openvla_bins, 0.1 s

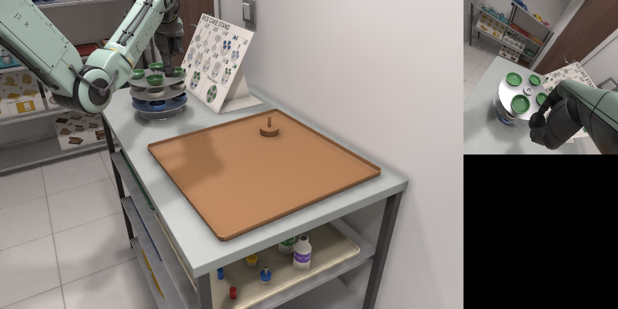R -198 -276 1180, 4 86 50, -6 -50 86, 19, tips 19 30 148, 20 81 150, 8 54 76, -13 51 67. Base. Camera 562, -3 -86 -51

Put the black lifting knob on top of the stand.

120 121 138 127 117 122 8 128 128 128 128 128 128 128 128 128 128 128 128 128 128 128
